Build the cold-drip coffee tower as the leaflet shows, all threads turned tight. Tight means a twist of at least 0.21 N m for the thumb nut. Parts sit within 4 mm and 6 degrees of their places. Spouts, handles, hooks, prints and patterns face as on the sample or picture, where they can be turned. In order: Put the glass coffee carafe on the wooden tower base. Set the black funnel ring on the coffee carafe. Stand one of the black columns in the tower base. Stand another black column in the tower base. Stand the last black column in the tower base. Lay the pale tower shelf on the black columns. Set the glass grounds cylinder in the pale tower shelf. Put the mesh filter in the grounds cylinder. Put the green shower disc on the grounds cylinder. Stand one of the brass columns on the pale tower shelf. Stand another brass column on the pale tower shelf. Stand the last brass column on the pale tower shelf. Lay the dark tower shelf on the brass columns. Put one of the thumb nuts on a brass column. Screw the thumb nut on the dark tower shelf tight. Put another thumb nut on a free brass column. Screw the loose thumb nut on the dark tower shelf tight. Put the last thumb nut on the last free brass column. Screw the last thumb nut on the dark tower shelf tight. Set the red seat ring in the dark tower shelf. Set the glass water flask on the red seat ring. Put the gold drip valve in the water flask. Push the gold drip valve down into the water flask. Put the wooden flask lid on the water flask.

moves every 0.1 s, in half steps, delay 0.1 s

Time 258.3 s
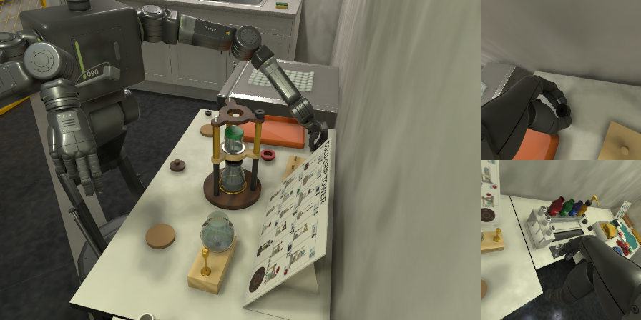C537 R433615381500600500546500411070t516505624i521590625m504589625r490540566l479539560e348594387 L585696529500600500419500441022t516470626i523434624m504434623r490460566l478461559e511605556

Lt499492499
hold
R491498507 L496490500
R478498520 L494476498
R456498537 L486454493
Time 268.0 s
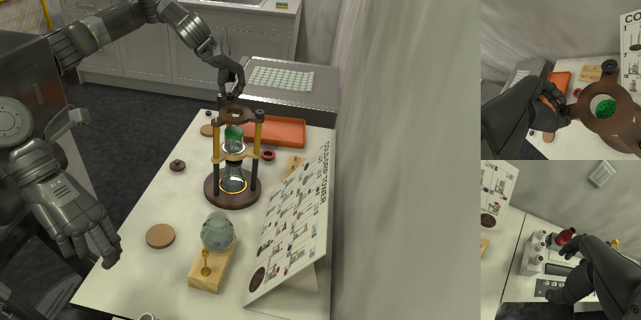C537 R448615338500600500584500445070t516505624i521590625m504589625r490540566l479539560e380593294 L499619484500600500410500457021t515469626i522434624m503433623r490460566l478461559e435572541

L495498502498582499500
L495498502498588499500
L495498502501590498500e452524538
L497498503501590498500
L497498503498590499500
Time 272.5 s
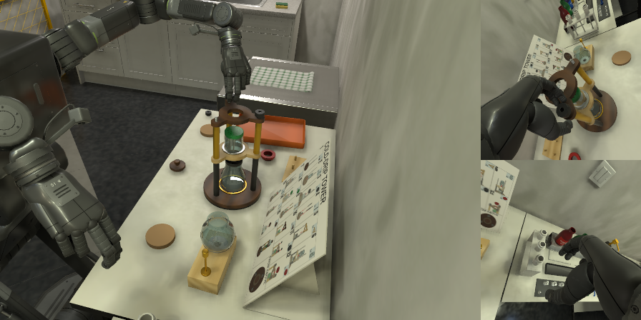C537 R448615339500600500584500445070t516505624i521590625m504589625r490540566l479539560e380593294 L499620485500600501456499590035t515478624i523429625m506428625r490460566l478461559e426574548

L499498497498414499500e467496520
L499498497500414500500
L498498499500416500500e497508503
L498498499500412500500e512516496
L500498500500406500500e526508486
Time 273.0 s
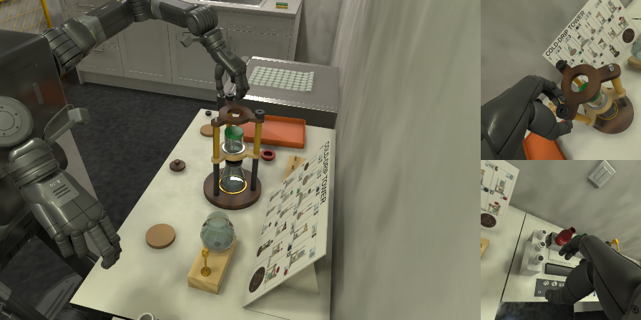C537 R447615339500600500584500445070t516505624i521590625m504589625r490540566l479539560e380593294 L499620485500600500406500533035t515478624i523429625m506428625r490460566l478461559e422575550

L501496498500402500500i500499500
L501498498500396500500
L501498498500390500500
L500498500502392501500e566454426
L500498500502400501500e561454420
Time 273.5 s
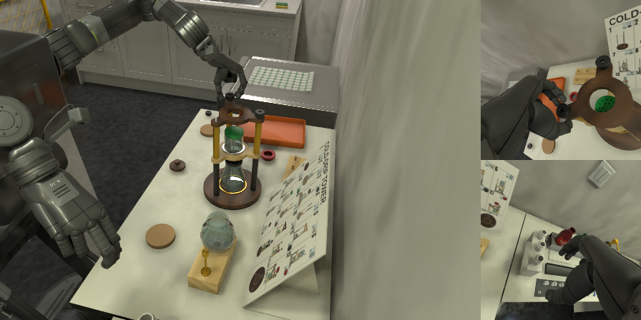C537 R447615339500600500584500445070t516505624i521590625m504589625r490540566l479539560e380593294 L499620485500600499417500444035t515478624i523428625m506428625r490460566l478461559e436568538

L500498500502414501500
L497498501502442501500
L497498501502472501500
hold
hold
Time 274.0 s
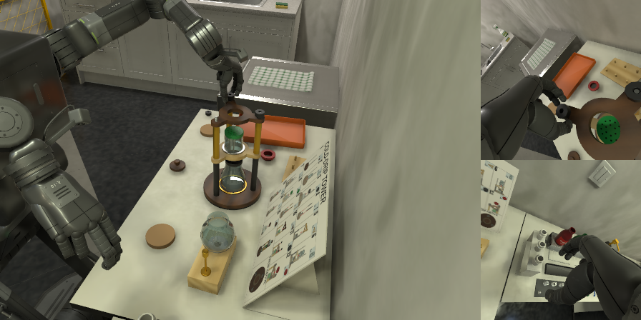C537 R448615338500600500584500445070t516505624i521590625m504589625r490540566l479539560e380593294 L499620485500600501449501414035t515478624i523428625m506428625r490460566l478461559e443564528

hold
hold
hold
L497500501
hold
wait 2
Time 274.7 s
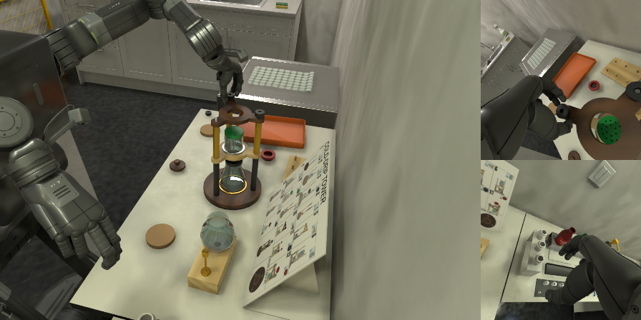C537 R448615339500600500584500445070t516505624i521590625m504589625r490540566l479539560e380593294 L499620485500600501449501414035t515478624i523428625m506428625r490460566l478461559e443564528

Lt500497500i500502500m500503500
L497498501498506499500t500495500i500504500m500504500
L497498501497530501500m500504500e481500523
L499496502500558500500t500496500i500504500m500504500
L497496501500584500500t499500500i500499500m501500500
L497498503498600499500t500496499i500501500m500501500r500500499l501500499e439534573
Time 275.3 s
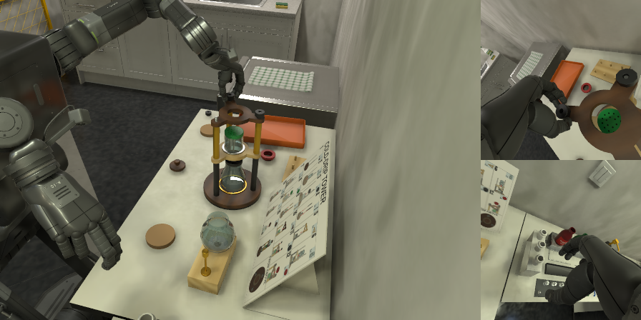C537 R448615338500600500584500445070t516505624i521590625m504589625r490540566l479539560e380593294 L499620484499600500421500438026t516474625i523433625m506433625r490460566l478461559e437566536

L497498503498610499500t500491498i500503500m500503499r500500497l501499498
L497498501498610499500t501487497i499506499m500506498l501499497
L499498502501602498500r500500497
L500498500499598497500t499489497i499506498m500507498r500500497l500500498
L500498500498594499500r500500497l500500498
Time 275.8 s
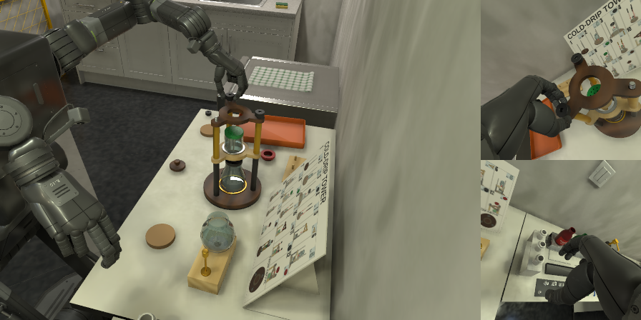C537 R447615339500600500584500445070t516505624i521590625m504589625r490540566l479539560e380593294 L499620485499600501404499528021t517470624i523434625m506434625r490460562l479460556e423577550

L500498500498592499500i500505499r500500497l500500498e491510507
L500498500498590499500r500500497l500499498
L500496500500592500500
L500498500500592500500t498489497r500499498l500499498
L501498498501598498500
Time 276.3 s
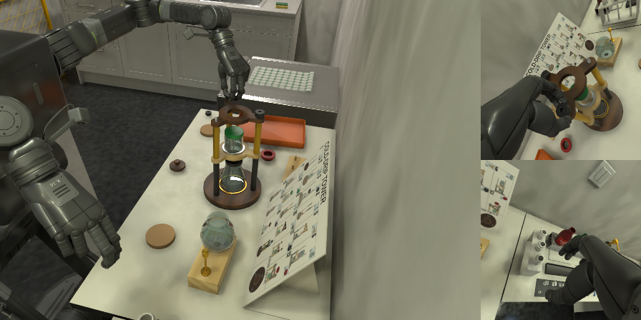C537 R447615339500600500584500445070t516505624i521590625m504589625r490540566l479539560e380593294 L499620485499600501455499589021t517470624i524434625m506434625r490460558l478459553e426578548

L498498499499606497500
L498498499500610500500t498491497i499504499m500505498r500499499l500499498
L499498497500612500500
L499498497500610500500t498495499i500502500m500504499e574492416
L498498499500606500500t498493498i500503499r499499499
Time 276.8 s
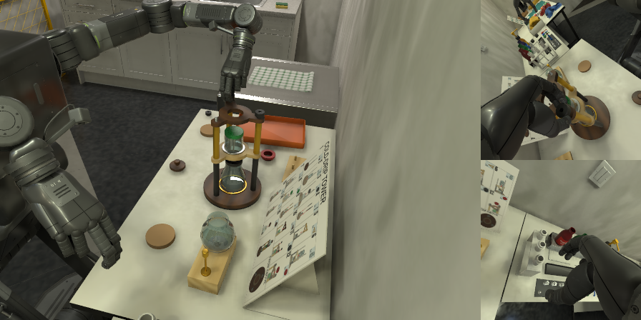C537 R448615339500600500584500445070t516505624i521590625m504589625r490540566l479539560e380593294 L499620485500600499549500587022t516470624i524434625m506434625r490458557l478458551e444578532

L496496499502592501500t499490498i500504499m500505499e552488423
L496496499502576501500t499489497m500506498
L496498499503568499500i499503499e527472444
L496498499503566499500t498491497m500505498r500499500e518446440
L496496499503568499500t498492498i499502500m500504499e512428432
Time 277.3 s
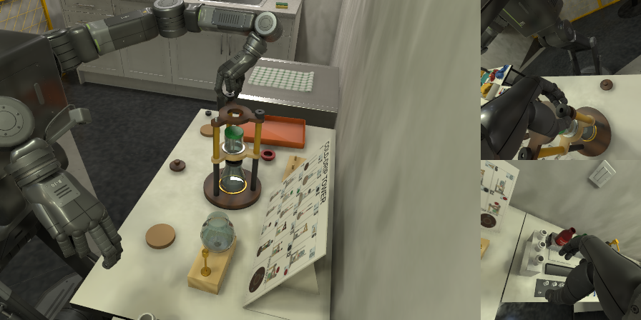C537 R448615339500600500584500445070t516505624i521590625m504589625r490540566l479539560e380593294 L499620485500600499594501535021t516471624i524435625m507435625r490457556l478458551e453572516

L496496500503556499500e506440444
L497496501503530499500t499489497i500503499m500505498
Lt499490497i500502499m500504498
Lt498492498
hold
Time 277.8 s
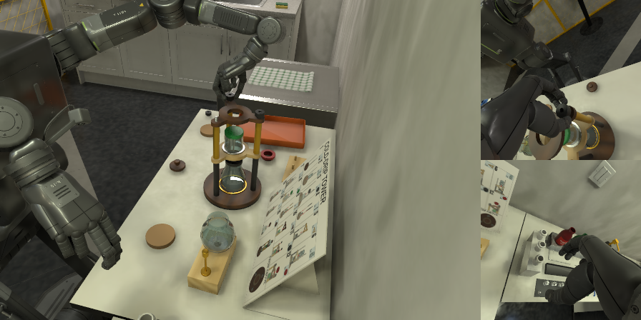C537 R448615339500600500584500445070t516505624i521590625m504589625r490540566l479539560e380593294 L500620485500600500600500510022t516471624i524435625m507434625r490457556l478458551e454564509

Lt498494499i500501500m500503499
Lt500498500m500501500
L496498500500496500500t501500500i500499500m500499500
L496498500500474500500t500501500i500499500m500499500e498514518
L497498501500446500500t500501500i500498500m500498500e492526540
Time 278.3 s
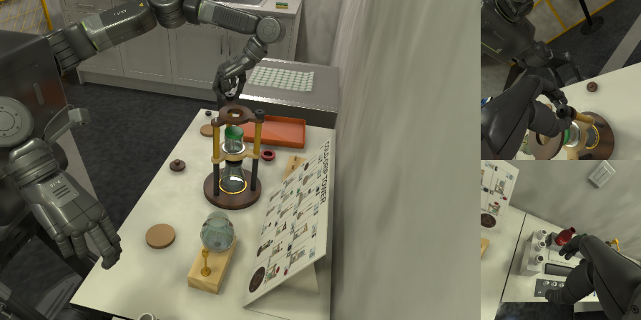C537 R448615338500600500584500445070t516505624i521590625m504589625r490540566l479539560e380593294 L499620485500600500599500517025t516473625i524434625m507433625r490457556l478458551e454565510

L497500501500418500500t500502500i500497500m500497500
L497500503500400500500t500503500i500496500m500496500e466524579
L497498503500392500500t500503499i500497500
L497498501498390499500
L498496499499390497500t500502500m500499500r500502503l500502504
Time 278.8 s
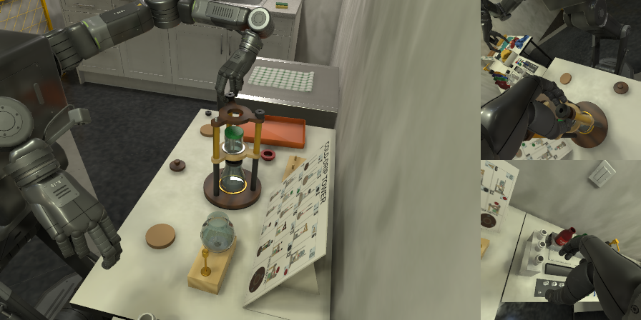C537 R448615339500600500584500445070t516505624i521590625m504589625r490540566l479539560e380593294 L499620485500600501551500586032t516476624i524430625m507429625r490457556l478458551e444570530

L498498499501390498500i500499500r500501503l500501503
L498498499500390500500t499501500r500502506l501502506
L496498499498392499500r500500504l501500503
L496498499499398497500r500500504l500500503e435502549
L496496499499408497500r500500502l500500502
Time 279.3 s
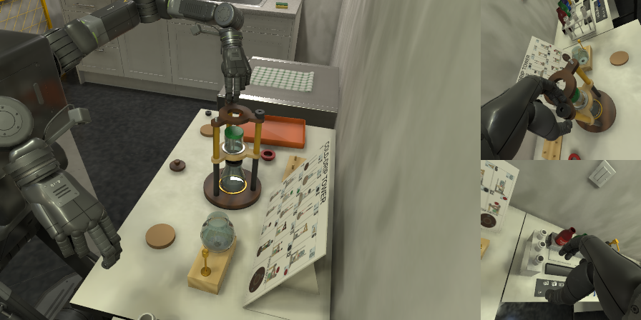C537 R448615339500600500584500445070t516505624i521590625m504589625r490540566l479539560e380593294 L499620485499600501459499591034t515478624i524429625m507429625r490459563l478460556e426573547

L497496497498412499500r500500502
L499498497500416500500e483508513
L499498497500414500500r500500501l501500501e495516507
L500498500500412500500r500501501e512516496
L500498500500408500500e526512486
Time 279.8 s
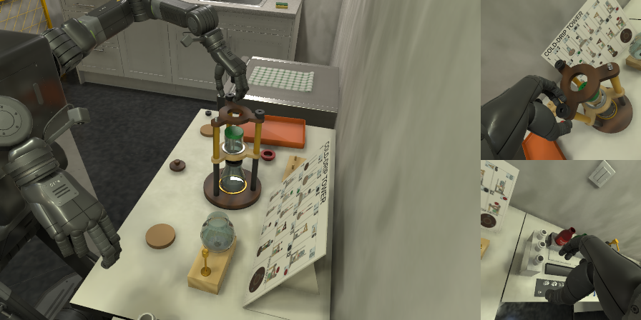C537 R447615339500600500584500445070t516505624i521590625m504589625r490540566l479539560e380593294 L499620485499600500406499535034t515478624i524429625m507429625r490459565l479460559e422575551

L501498498500402500500r500501501l500501501
L501498498500394500500
L501498498500392500500
L500498500502392501500e567458429
L500498500502398501500e560452424
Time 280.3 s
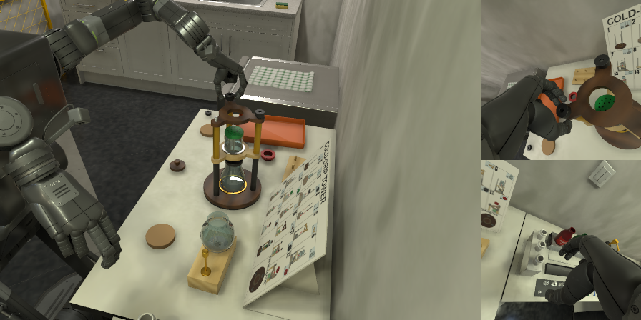C537 R447615339500600500584500445070t516505624i521590625m504589625r490540566l479539560e380593294 L499620485500600499416499446034t515478624i524429625m507429625r490460566l478461560e435569539

L500498500502412501500
L497498501502436501500
L497498501502470501500
hold
hold
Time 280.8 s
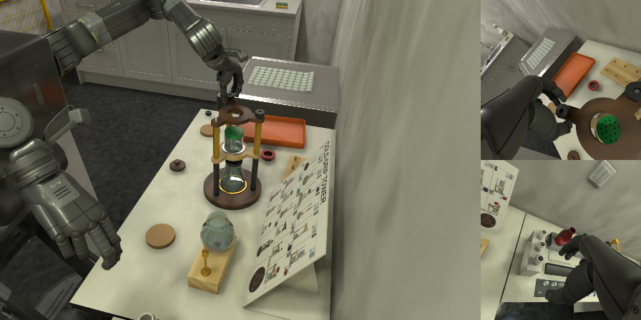C537 R448615338500600500584500445070t516505624i521590625m504589625r490540566l479539560e380593294 L499620485500600500449500414034t515478624i524429625m507429625r490460566l478461560e443564529

hold
Lt500498500i500502500m500503500
L498498499500506500500t500496500i500504500m500505500
L498498499500530500500i500504500m500505500
L497498501500558500500t500497500i500504500m500504500
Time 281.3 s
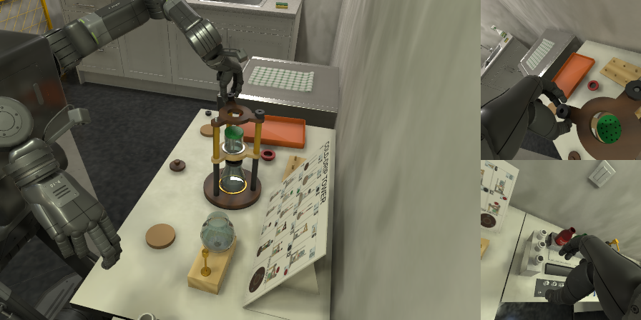C537 R448615338500600500584500445070t516505624i521590625m504589625r490540566l479539560e380593294 L499620485500600500441500419027t515475624i524432625m507433625r490460566l478461560e442565530

L497498503497584501500t500497500i500503500e452522561
L497498503497600501500t500501500i499500500
L497498501498608499500t500496499i499501500m499503499r500500499l501500499
L497498501501608498500t500491498i499504499m499505498r500500497l501500497e437540560
L498498499501604498500t501489498i500506499m500506498
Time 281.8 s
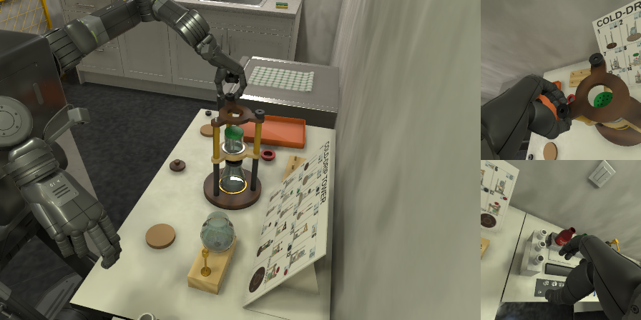C537 R447615339500600500584500445070t516505624i521590625m504589625r490540566l479539560e380593294 L499620485499600500400499493023t516472624i523433625m506435625r490460565l479461558e427573547

L499498497498598499500t500491498r500500497l501500497
L498498499498594499500t500490498i499507498m500507498r500500497l501499497
L498498499500594500500
L498498499501592498500r500500497l500500498
L496498499501590498500r500499497l500500498
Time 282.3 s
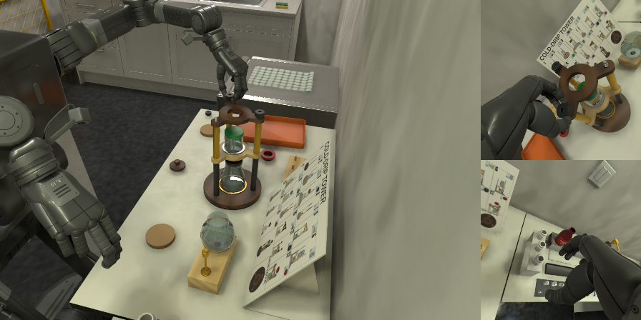C537 R448615339500600500584500445070t516505624i521590625m504589625r490540566l479539560e380593294 L500620485499600500429499570021t516472624i524435625m506436625r490460560l479460554e423579551

L496498499500592500500t500491498i499505499m500505498l500500498
L496498499500600500500t500493498r500499498l500499498
L496498499500608500500t500495499i499504499m500504499
L496498499500610500500t499496499i500504499m500503499r500499499l500499499
L496498500500610500500t499497499r499498500l500499500e574490427
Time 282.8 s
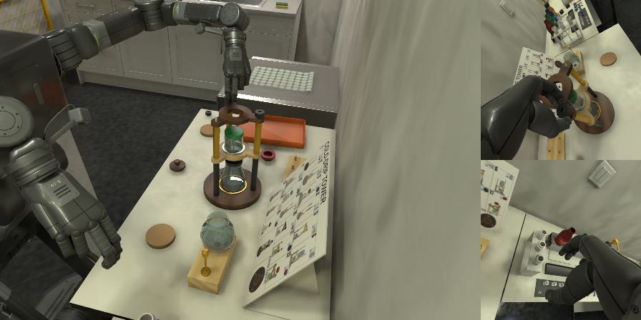C537 R448615339500600500584500445070t516505624i521590625m504589625r490540566l479539560e380593294 L500620485500600501511499599022t516472624i524434625m506436626r490459557l479459552e437579540

L496498500500610500500i500503499
L496498500500608500500t500496499r500500501l500500501e566484414
L497498501500594500500t500494498i499503499m501504498
L497496501500576500500t500492498i499504499m501505498r500500499
L496498500500568500500l500499499e526478446
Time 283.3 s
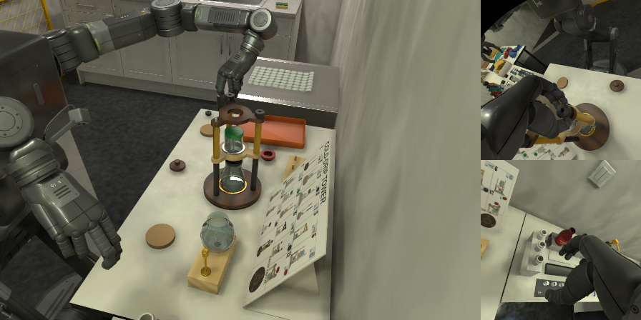C537 R448615338500600500584500445070t516505624i521590625m504589625r490540566l479539560e380593294 L499620485500600500583500556022t515472624i524435625m506436625r490458558l478459552e451577522

L497498501502566501500e516446440
L497496501503568499500m500504499r500499499e511430436
L497496503501556498500e507444447
L497496503500528500500
L499496504500508500500
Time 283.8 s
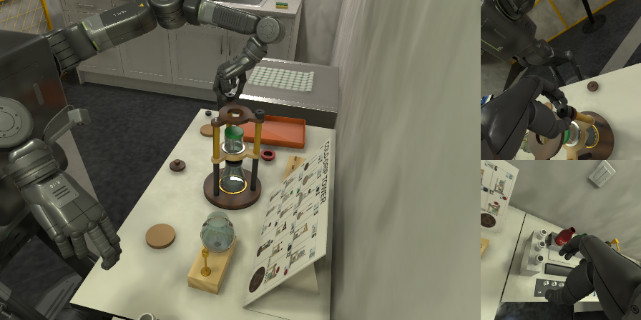C537 R448615338500600500584500445070t516505624i521590625m504589625r490540566l479539560e380593294 L499620484500600500600500510022t515472624i524435625m506436625r490457556l478458551e454564509

hold
hold
Li499503499
L497498501500494500500t501497500i500501500m500502500
L497498501500470500500t500501500i500499500m500499500e497514520
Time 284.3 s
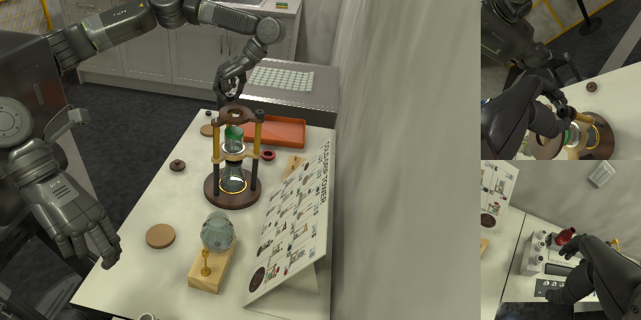C537 R448615338500600500584500445070t516505624i521590625m504589625r490540566l479539560e380593294 L499620484500600500599500510023t515472624i524435625m506435626r490457556l478458551e454565509

L497498503500442500500t500501500i500499500e490526543
L499500504500414500500t500502500i500498500m500498500
L499500504500400500500t500502500i500497500m500497500e465522577
L497498501498392499500t500504500i500496500m500496500
L496496499499390497500t500502500e439522597
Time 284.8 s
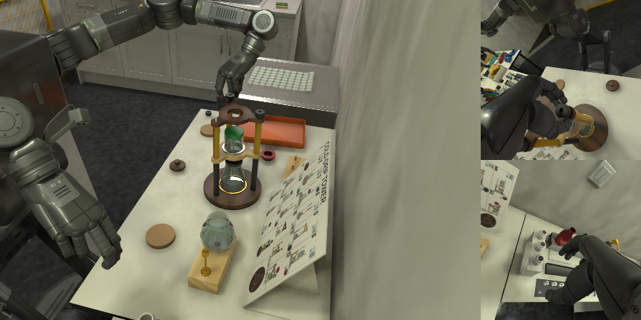C537 R448615339500600500584500445070t516505624i521590625m504589625r490540566l479539560e380593294 L499621485500600501566500575030t514476624i524431625m506432626r490457556l478458551e447570526

L496496499499390497500m500498500
L498496499498388499500i500499500m500497499r500502504l500501501
L498496499498390499500t501501500r500501504l501503504e425504570
L498498499500394500500i500499500r500501503l501502506
L497498497499400497500r500503504
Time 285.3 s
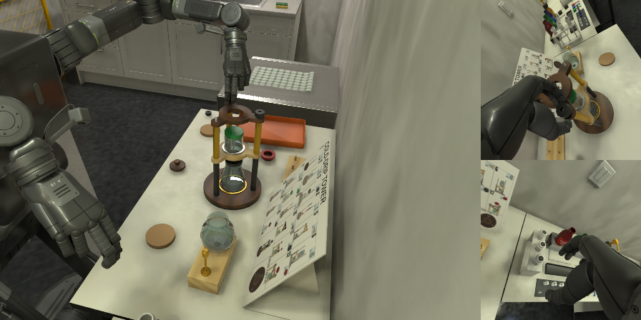C537 R448615339500600500584500445070t516505624i521590625m504589625r490540566l479539560e380593294 L499620485499600501474499596034t515477624i524429625m506428625r490458560l478461555e429573545

L497498497499408497500m500501500r500502504l500500503
L497496497498414499500l500500502
L497498497499414502500r500500502
L499498497500414500500r500500502l501500501e496510505
L500498500500410500500l501500501e512516496
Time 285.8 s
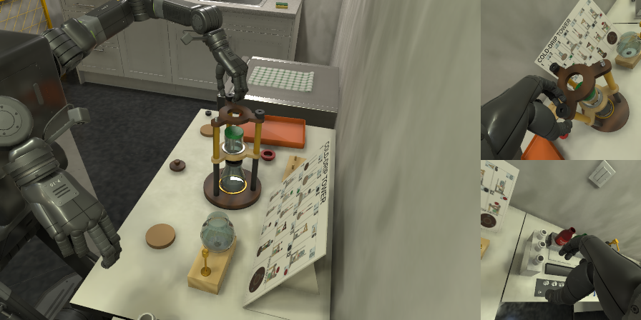C537 R447615339500600500584500445070t516505624i521590625m504589625r490540566l479539560e380593294 L499620485499600500413499549034t515478624i524429625m506429625r490461565l478461559e421574551

L499498502500408500500r500499501
L500498500500400500500
L501498498500394500500
L501498498502390501500
L501498498502390501500
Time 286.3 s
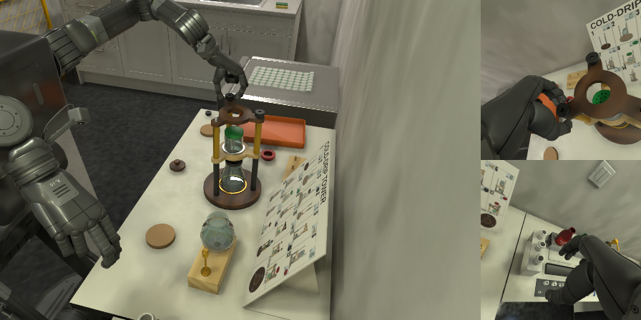C537 R447615339500600500584500445070t516505624i521590625m504589625r490540566l479539560e380593294 L499620485500600499408499462034t515478624i524429625m506429625r490460566l479461559e432569542

L501498498502400501500e560456424
L500498500502414501500
L497496501502440501500
L496500500502472501500e515490476
L497498503
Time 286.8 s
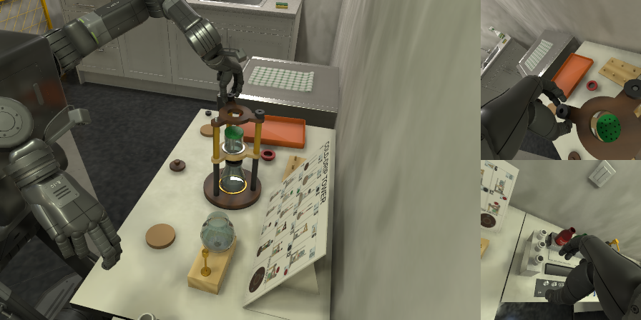C537 R448615338500600500584500445070t516505624i521590625m504589625r490540566l479539560e380593294 L499620485500600500448500414034t515478624i524429625m506429625r490460566l479461559e442563528

L497496503500500500500
L497498501
Lt500498500i500503500m500503500
Lt500496500i500505500m500504500
L500498500500508500500m500504500
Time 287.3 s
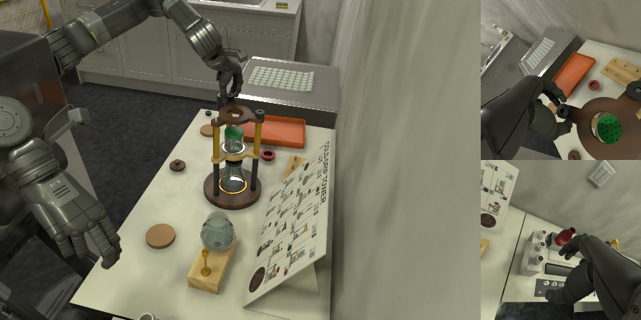C537 R448615339500600500584500445070t516505624i521590625m504589625r490540566l479539560e380593294 L499620485500600500449500414030t515476624i524431625m506431625r490460566l479461559e442562528

L500498500500534500500t500497500i500504500m500504500
L497498501500562500500t500497500
L495498502498586499500t500498500i500501500m500501500e451526563
L495498502498600499500t500494499i499502499m500502499r500500498l500500498
L497498503498608499500t500490497i499505498m500504498r500500497
